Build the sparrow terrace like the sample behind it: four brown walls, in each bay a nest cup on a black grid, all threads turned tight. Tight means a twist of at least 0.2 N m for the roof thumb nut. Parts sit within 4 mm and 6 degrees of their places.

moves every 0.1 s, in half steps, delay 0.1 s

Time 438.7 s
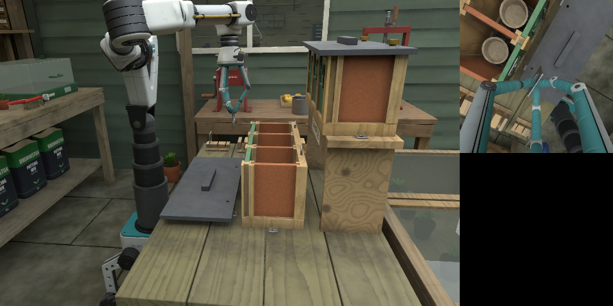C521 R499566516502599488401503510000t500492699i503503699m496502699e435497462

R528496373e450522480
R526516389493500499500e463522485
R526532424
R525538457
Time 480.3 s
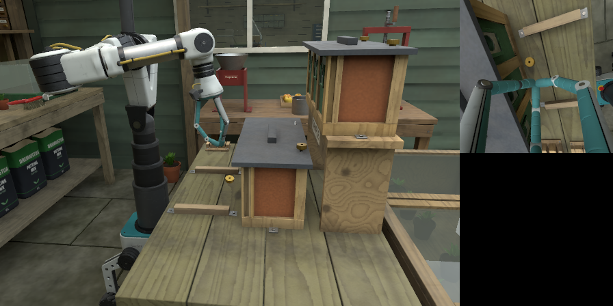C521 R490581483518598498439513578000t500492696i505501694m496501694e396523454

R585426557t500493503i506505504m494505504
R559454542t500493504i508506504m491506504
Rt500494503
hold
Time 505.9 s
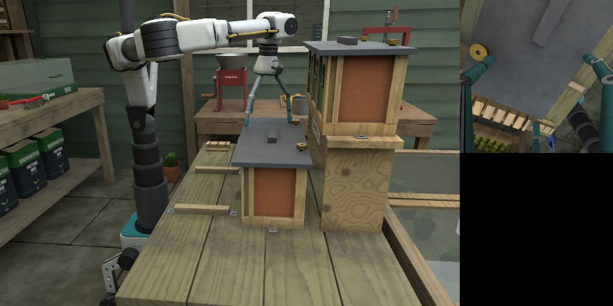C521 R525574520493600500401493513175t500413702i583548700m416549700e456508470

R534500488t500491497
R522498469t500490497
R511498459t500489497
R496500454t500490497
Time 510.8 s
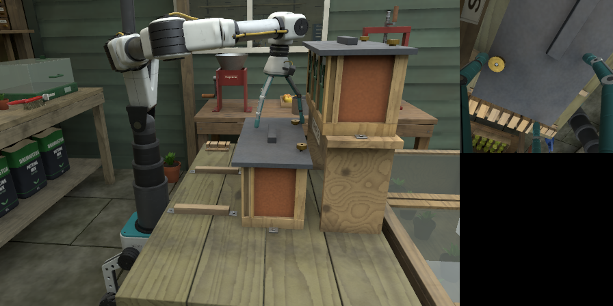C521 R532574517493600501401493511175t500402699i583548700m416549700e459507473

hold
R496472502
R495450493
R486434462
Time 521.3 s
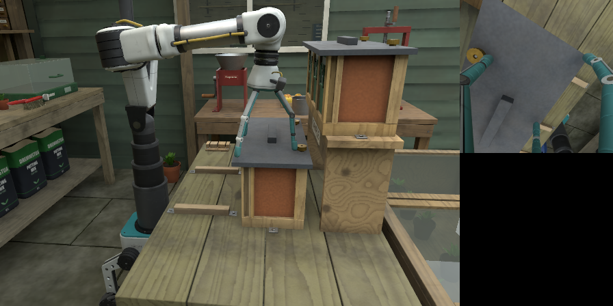C521 R517574456494600500401494513175t500410702i583548700m416549700e432511458

R535496511t500495498
R536498493t500491497
R527498476t500488496
R515498463t500486495
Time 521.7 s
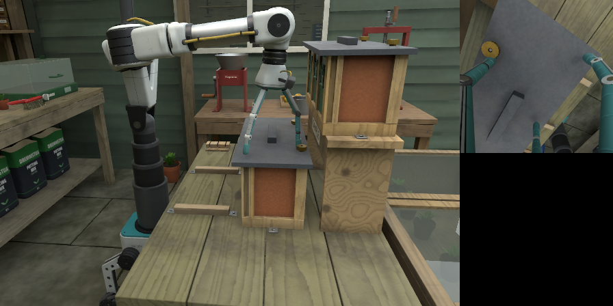C521 R522574459492600501401492510174t500413703i583548700m416549700e438511461

R496498456t500487495
R482498458t500494498
R482498468
R490496476t500502501
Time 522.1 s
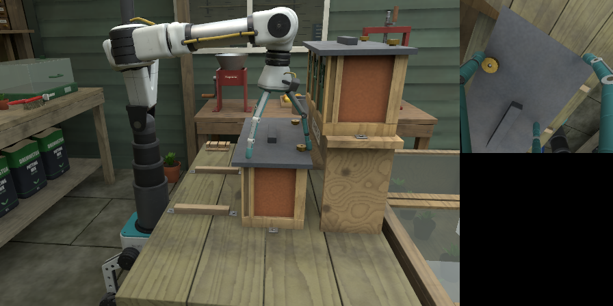C521 R522574452493600501401493510175t500397697i583548700m416549700e439511461

Rt500505502
Rt500505502
Rt500504501
hold
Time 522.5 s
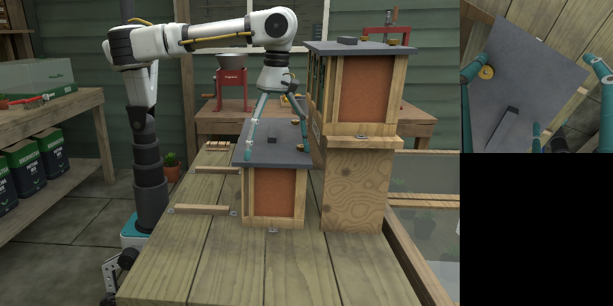C521 R522574450493600501401493511175t500402699i583548700m416549700e438511461

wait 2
R499478503500502500500t500506500i495497499m505497499
R502462504499504498500t500512500i490494499m510494499
R504458505500512496500t500512500i491495499m510494499
R507468506499518494500t500512500i491494500m510494500
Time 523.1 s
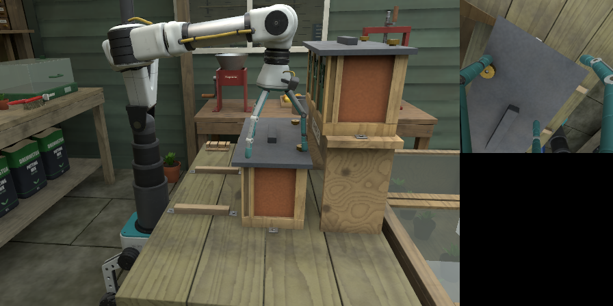C521 R522572450493600501401493512165t500411699i577545700m423545699e438510461

R509482507499524492500t500512500i489494500m511494500
R511490506499528492500t500512500i489494500m511493500
R514496507501530491500t500512500i489494500m511494500
R514498507501530491500t500512500i489493500m511493500
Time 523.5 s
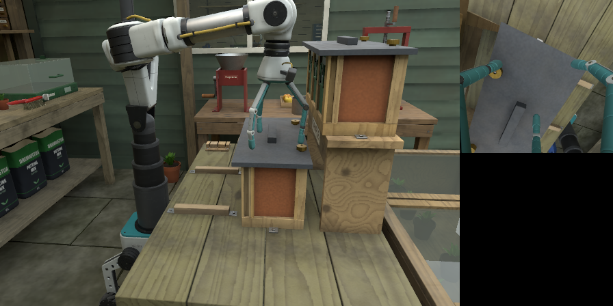C521 R524569450497600501403497523132t500428699i563537699m437536699e438509461

R512498508501528491500t500512500i489493500m511494500e496496500
R512498508501528491500t500512500i489494500m511494500e493496499
R512498508501528491500t500512500i489494500m511494500e495502498
R512500508502530490500t500512500i489494500m511494500e495504498
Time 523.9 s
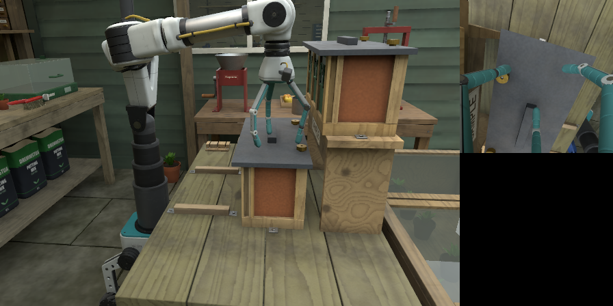C521 R527569451502600501407501538099t500445699i549528699m452528699e437509460

R514500507502530490500t500512500i490494500m511494500e497510497
R514500507502530490500t500512500i490494500m510494500e495508498
R514498507502528490500t500512500i490494500m510494500e499506498
R512500508503528492500t500512500i490494500m510494500
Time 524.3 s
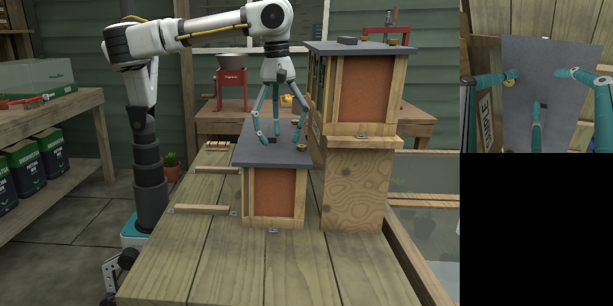C521 R529569452507600502415505552067t500461699i535520699m466520699e436510460

R512500508503528492500t500511500i490494500m510494500
R511500506503528492500t500505500i496498500m504498500
R511500506503528492500t500503500i496498500m504498500
R513498505503526492500t500504499i496498499m504498499
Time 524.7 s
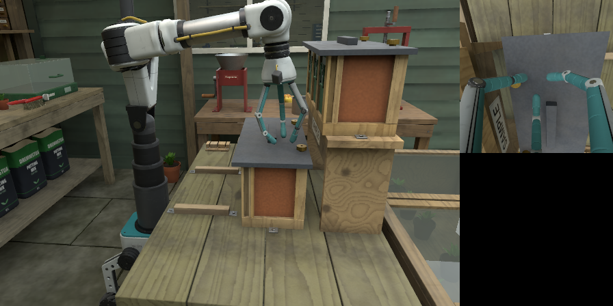C521 R532569452511599502424507565040t500475699i523514699m477513699e435510460

R514498507503524492500t500513496i485491495m515491495
R516500506503520492500t500501500i498499500m501499500
R520500507503520492500t500495502i504502502m496502502
R528502503504520494500
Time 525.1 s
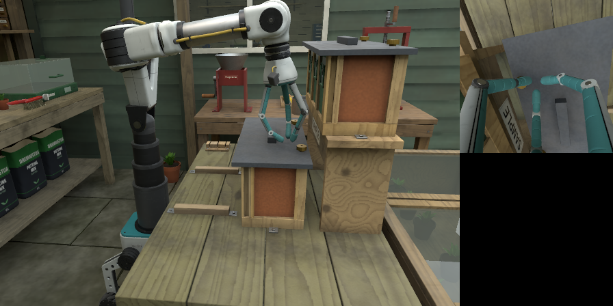C521 R535570453516599502434509575019t500484697i514508697m487508697e435511459

R538506501i502501501
R541514500
R535522500
R523528503
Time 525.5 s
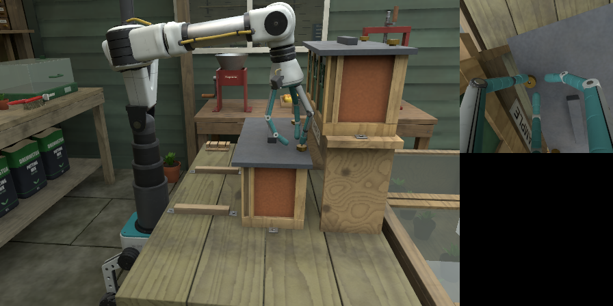C521 R540571453518598502441509580034t500477700i520512700m480511699e438511461

R510522502
R502512504499500498500
hold
hold
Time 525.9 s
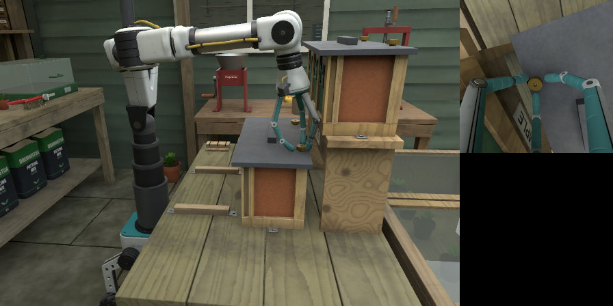C521 R543575453518598502441509580034t500477700i520512699m480512699e441512462

R499498503
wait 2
R499500503
R499502503t500503500i498499500m502499500
Rt500505500i496498500m507496500
Rt500506500m504498500
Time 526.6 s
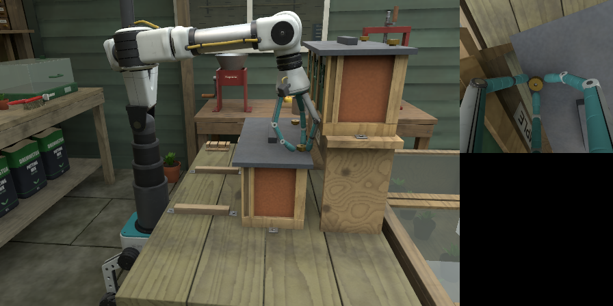C521 R544575453519598502441510580032t500478700i519511699m480511699e441512462

Rt500506500i496498500m504498500
R499500503t500500499i497498500m499500500
Rt500503499i500499500m501499500
Rt500515495i486491495m516490494
Rt500527490i472483487m531482485
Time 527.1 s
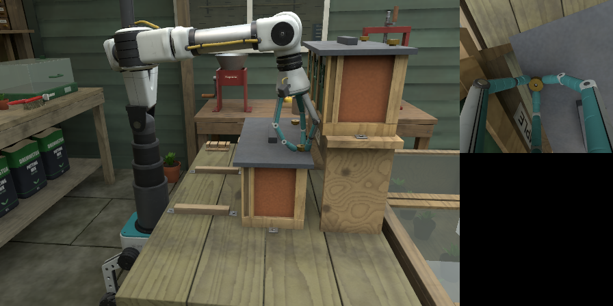C521 R544576453519598502441510580023t500482699i515509699m484509700e441512462

R498500505500502500500t500534485i462477479m540477478
R498498505500510500500t500532486i463477480
R498498505500520500500
R499496507500528500500i465476481m540479479
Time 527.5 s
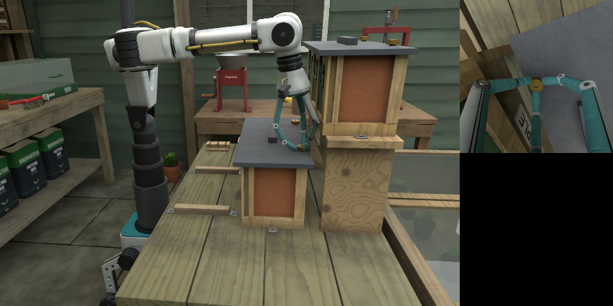C521 R544576452519598502443510582019t500485698i513509698m486508699e441512462

R499496507500532500500
R498496505500532500500
R498498505499534498500i462479481m537477479
R496498506499534498500
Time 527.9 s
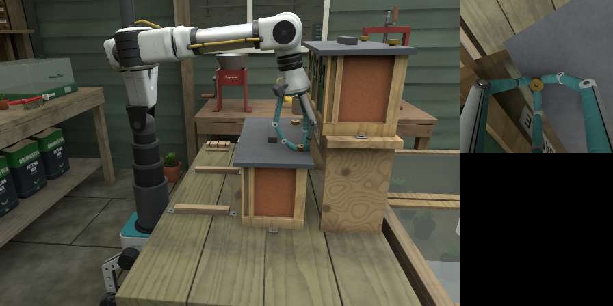C521 R544576453519598499457509590019t500484698i515507698m488510699e441512462

R496498506499534498500i460482481m535475480
R495498504500534500500
R496498506500532500500i459484481m533473481
R495498504500524500500i458486481
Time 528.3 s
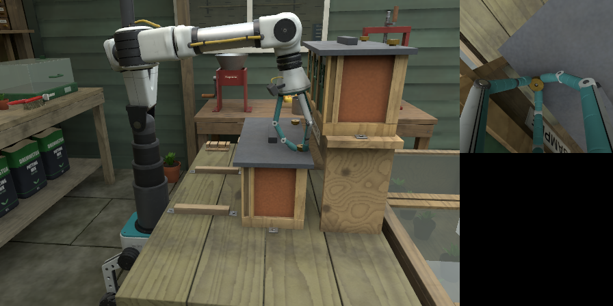C521 R544576453518598495474510596019t500484698i517504698m490511698e441512462

R495498504m531471481
Ri456488481m530470481
Ri456489480m529469480
hold
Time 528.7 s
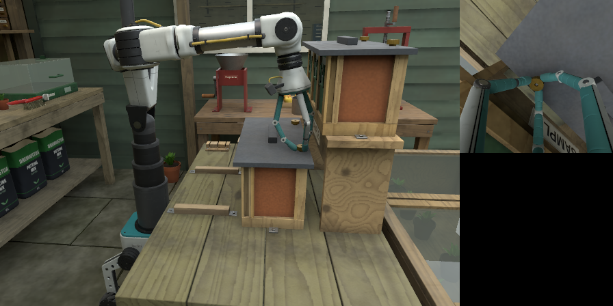C521 R544576453518598494482510598019t500484698i517504698m491511698e441512462

Ri456490480m529469480
Rt500524491i466492487m523476487
Rt500508498i488497497m508492497
Rt500499500i501500500m500501500
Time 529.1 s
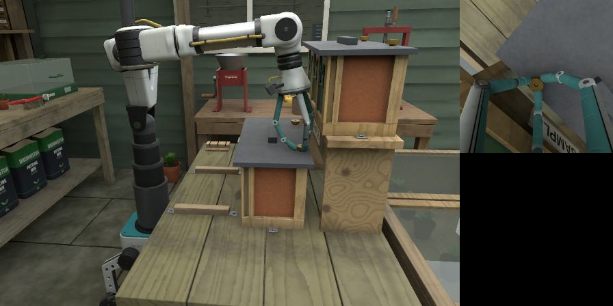C521 R544576453518598494482510598021t500483699i517505698m489511699e441511462

Ri501500500m500501500
Rt500499500i502501500m499501500
Rt500499499i502502500m499501499
Rt500495500i505505501m494503500
Rt500492500i508509501m490502500
Rt500494501i509511502m492501501
Ri509511503
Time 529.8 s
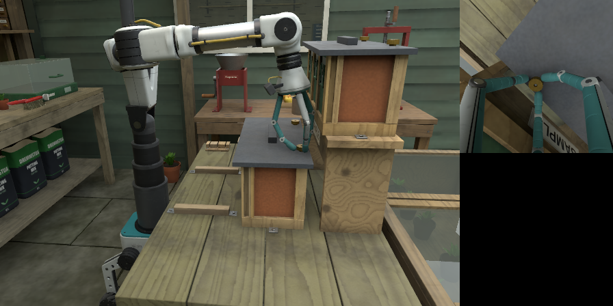C521 R544576453518598494483510598033t500476699i519507697m482514699e441512462

R499498503500496500500i508510503m498500501
R496496502500484500500i508509503
R496494502500468500500i508509503m499499500
R494496501500454500500i508508503
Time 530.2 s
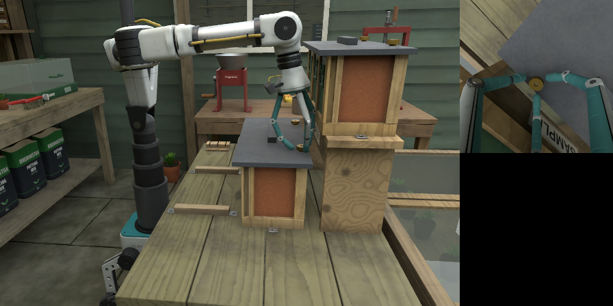C521 R544575453518598494480510598041t500473700i523514698m477514700e441511462

R496496500500448500500t500503500i503501502m503498500e497502497
R496500500500444500500t500504500i498496500
R499502498499446498500i497494500
R500502500499460498500t500504499i496495499m504498499
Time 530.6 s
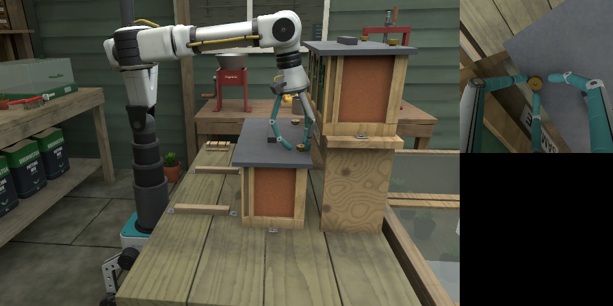C521 R543575453518598499457509590039t500476700i523516700m479512700e441512462

R500502500499476498500t500500499i499497500m501500500
R500502500t500499500m499500500
Ri501498501
hold
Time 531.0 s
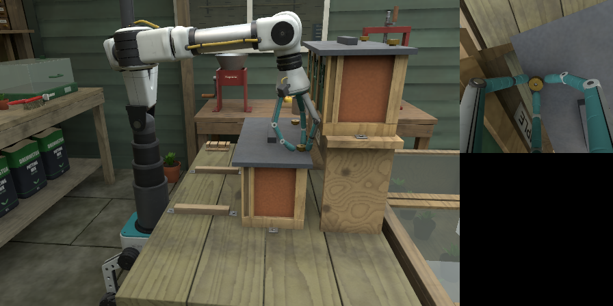C521 R544575453519598502442510581033t500477699i519512699m481511699e441512462

Rt500502500i500498501m502499500
Rt500507500i497497501m507496500
Rt500509500m504498500
Rt500504500i496498500m504498500
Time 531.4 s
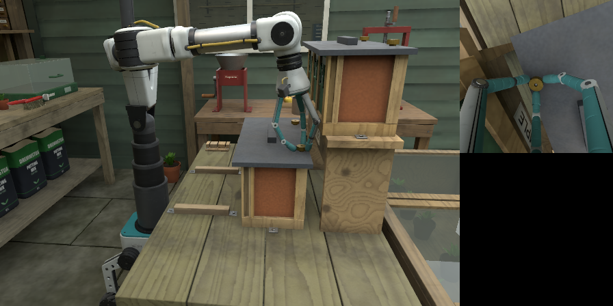C521 R544575453519598502441510580025t500481699i516510699m484509699e441512462

Rt500505498i494496498m507496498
Rt500517493i479487491m523487490
Rt500528488i465479482m536479481
Rt500531486i461477479m539477478
Rt500527489i465481483m534478482
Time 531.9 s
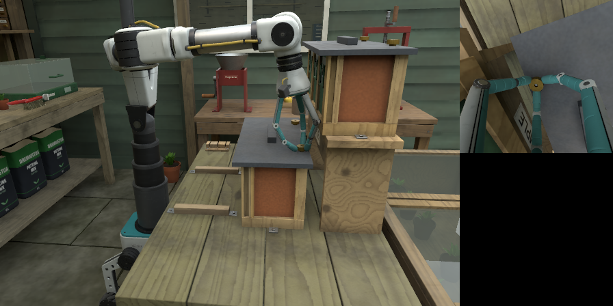C521 R544576453519598502441510580020t500484698i515508698m487509699e441512462

R498498505500504500500t500530488i461480480m537476480
R498498505500508500500
R498498505500512500500m537476480
R498498505500514500500
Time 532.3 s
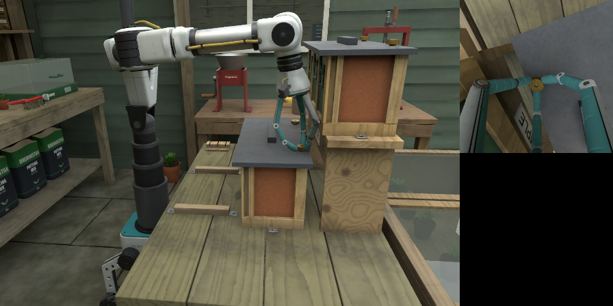C521 R544576453519598502442510581019t500484698i515508698m487509698e441512462

R498498505500514500500
R497498503500514500500
R497498503499514498500i460480480m536475480
R497498503499516498500
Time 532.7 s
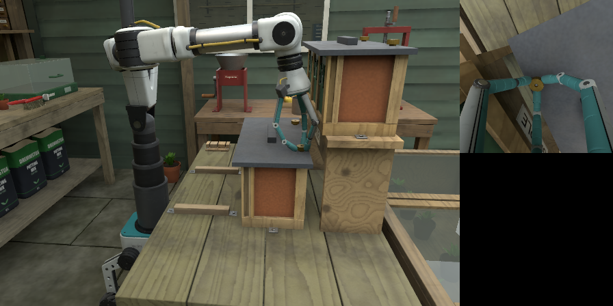C521 R544576453519598501448509585019t500484698i515508698m487509698e441512462

R497498503499516498500
R498498505500516500500
R498498505500514500500i460481480
R498498505500514500500
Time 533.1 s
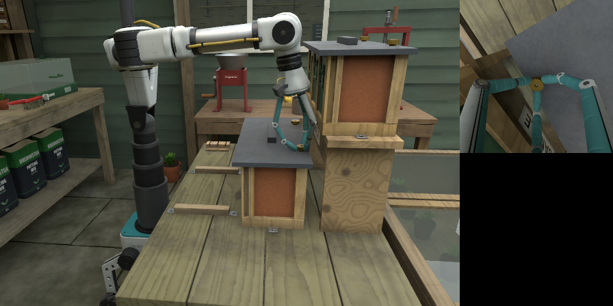C521 R544576453519598499455510589019t500484698i515508698m487509698e441512462

R498498505500514500500i460482480m535474479
R498498505500514500500
R498498505499514498500
R497498503499514498500
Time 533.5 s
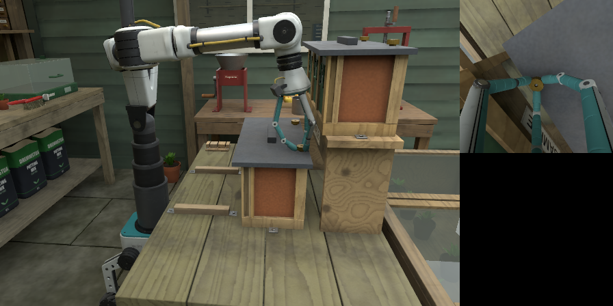C521 R544576453518598498462509592019t500484698i515508698m487508698e441512462

R497498503499516498500
R497498503500516500500
R498498505500516500500
R498498505500514500500
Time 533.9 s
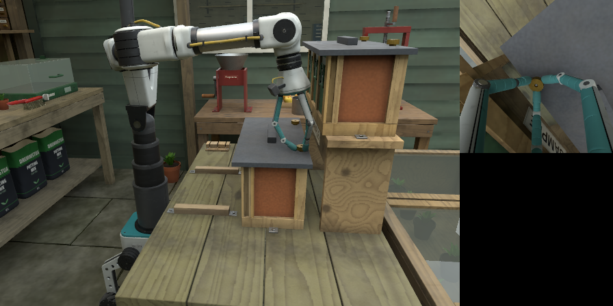C521 R544576453519598496469510595019t500484698i515508698m487509698e441512462

R498498505500514500500
R498496505500514500500
R500496504499514498500
R500496504499514498500
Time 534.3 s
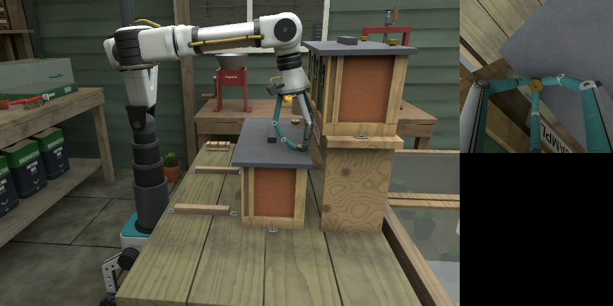C521 R544576453518598495476510597019t500484698i512510698m485506698e441511462

Ri464479481m539478479
hold
hold
R500496504502502499500
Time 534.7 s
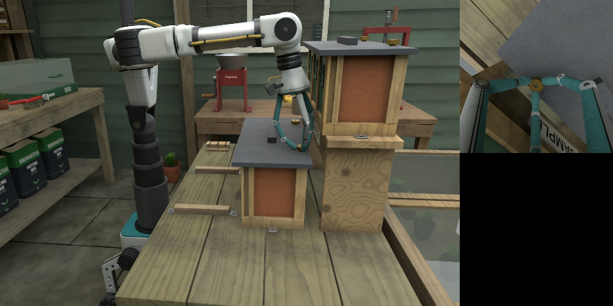C521 R544576453518598493482510598019t500484698i513509698m485507698e441511462

hold
hold
Rt500523491i472483487m530483485
Rt500508498i490494497m511494497
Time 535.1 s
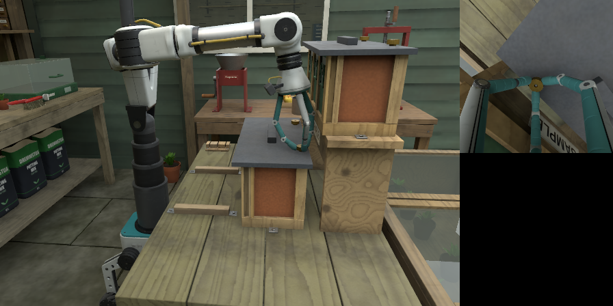C521 R544576453518598494482509598020t500484698i513509698m485507699e441511462

Rt500499500i500501500m499500500
Rt500499500i501501500m499501500
R499498503t500499500i501501500m499501500
Rt500499500i501501500m498501500
Rt500498500i502502500m498501500
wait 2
Rt500500499i501502500
R497498503500498500500
R496496502500484500500
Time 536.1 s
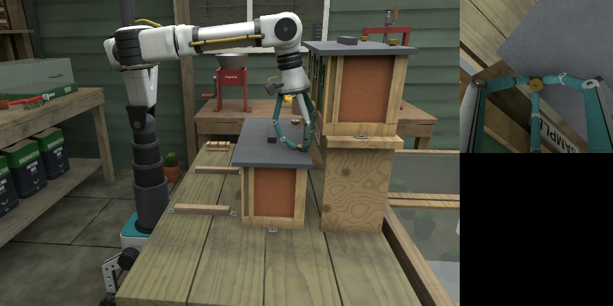C521 R544576453518598494482509598028t500479698i516511698m482509699e441511462

R496494502500468500500i502502501
R496492500500454500500
R496494500499448498500t500501501i501501501
R496496500499446498500t500500501i500499500m499501500
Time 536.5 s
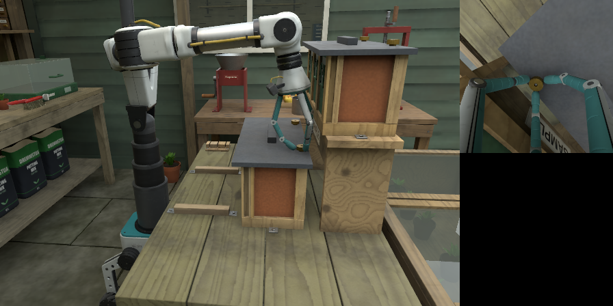C521 R544576453518598496470509595029t500479698i518513698m482509699e441512462

R497498499499448498500t500498501i501499500m498502500
R498498501500460500500i501499501
R501500502i502500501e510498502
Rm500501500
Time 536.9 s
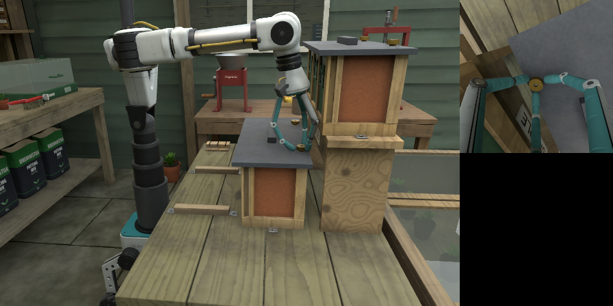C521 R544575453519598502445509583032t500478699i518512698m480511699e441513461

Rt500499500i502499501
Ri502499501
Rt500502501i500498501m502499501
Rt500508501i495495501m506496501
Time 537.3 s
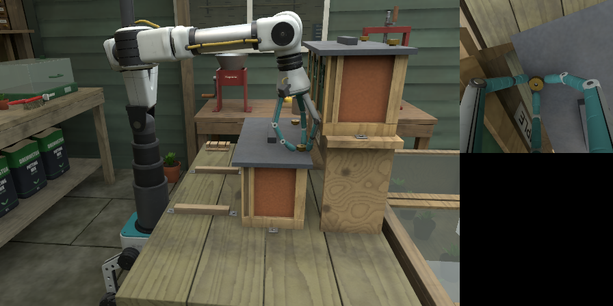C521 R544575453519598503441509580033t500477699i519512699m480511699e441512462

Rt500503499i497497499m504498499
Rt500513495i483490494m518490493
Rt500524490i470482486m530483486
Rt500531487i461477480m538478480
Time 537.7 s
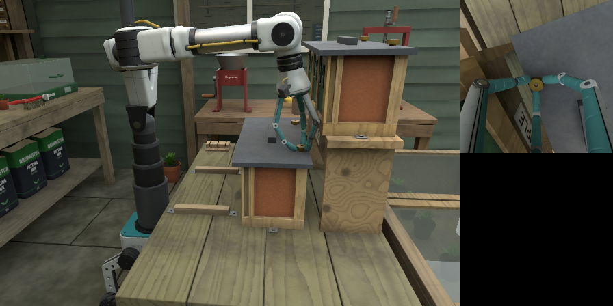C521 R544576453519598503441509580022t500483698i515509698m485508699e441512462

R497498503
R497498503500504500500m536477480
R497498503499508498500t500529488i461479480
R497498503499512498500
R497496503499514498500
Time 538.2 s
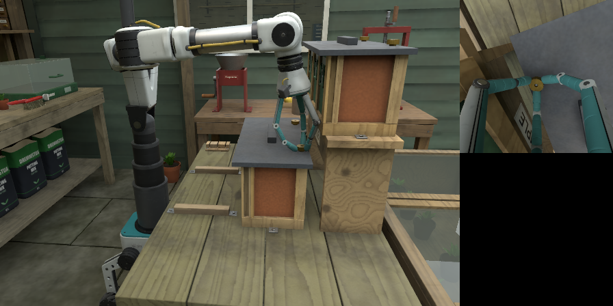C521 R544576453519598502442509581019t500484698i515508698m487508698e441512462

R497496503500514500500
R497498503500514500500i460480480m535476481
R497498503500514500500
R497498503500514500500i459482480m533475481
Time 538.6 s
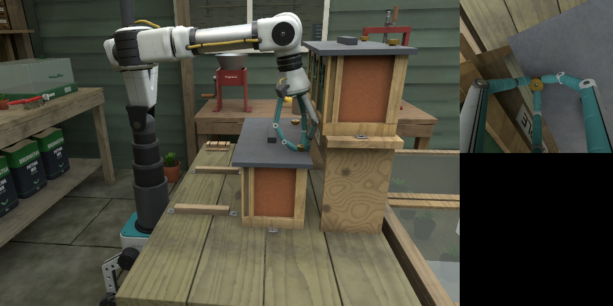C521 R544576453519598501448509585019t500484698i515507698m488509698e441512462

R497498503500516500500
R497498503499516498500
R498496505499516498500i459483480m533473480
R500496504499514498500
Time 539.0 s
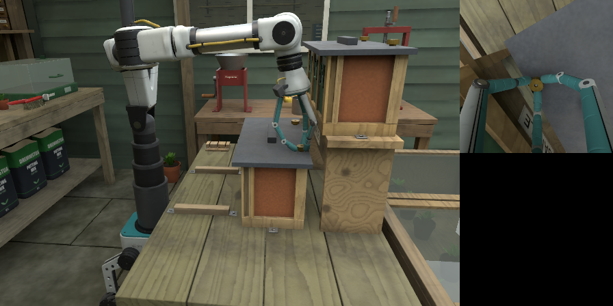C521 R544576453519598499455509589019t500484698i515506698m488510698e441512462

R500496504500514500500
R500496504500514500500i459485480m533471480
R500498504500514500500
R500498504499514498500
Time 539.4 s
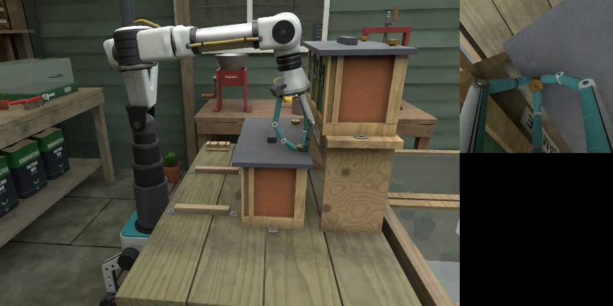C521 R544576453519598498462509592019t500484698i515506698m488510698e441512462

R500496504499514498500i458486480m532470480
R500496504499514498500
R500496504500516500500
R500496504500516500500i458487480m532469480
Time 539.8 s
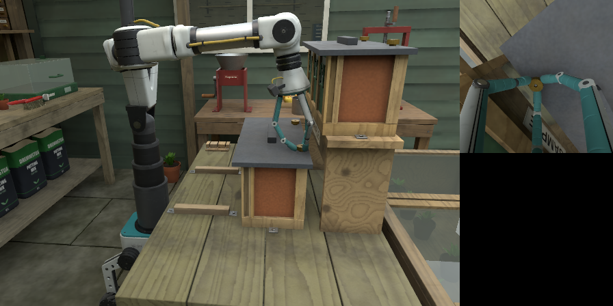C521 R544576453519598497469509594019t500484698i515506698m487510698e441511462

R500496504500516500500
R500498504500514500500m531468480
R499496503499514498500i466478482
R496496502500514500500i483473488m532472480
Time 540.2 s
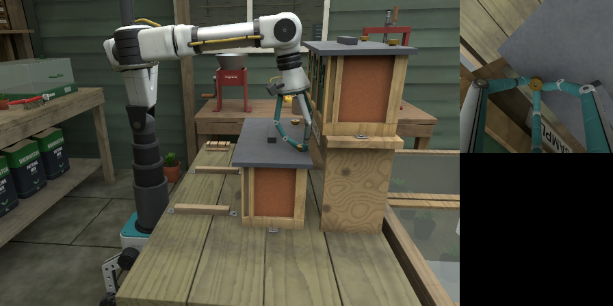C521 R544576453518598495476509597018t500483698i499515695m488506698e441511462

R489494511500510500500t500527490i495485496m529500489
R493494514t500523493i499490499m525505493
Rt500497504i526510512m491520508
Rm490522508
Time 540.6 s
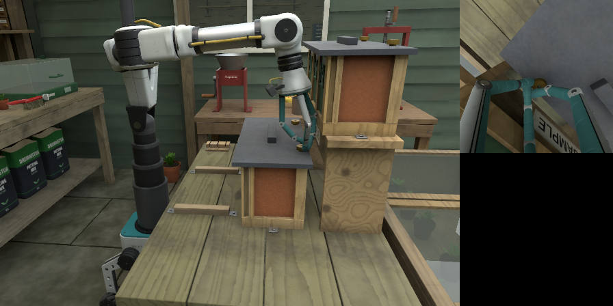C521 R545576451519598493482510598016t500490697i484500688m494485692e441511462

Rt500496502i524508509m490524507
Rt500500501i524507509m498514503
Rt500503500i525508509m503504500
Rt500505499i527510510m504498499
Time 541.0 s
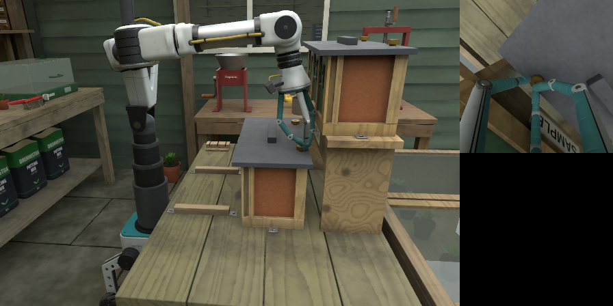C521 R545575453519598493483510598014t500482701i497501693m484509701e441511462

Rt500506498i529511510
R498498501500500500500t500507497i530512510
Rt500507497i532513510
Rt500507498i533514511
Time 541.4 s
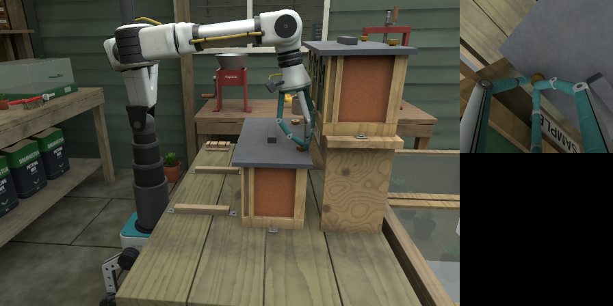C521 R545574453519598494483510598009t500483701i501502695m488507700e442511462

Rt500502500i530514509
R491510499t500498500i530515508
Rt500494500i533517507m498501499
Rt500489501i540521506m492504500
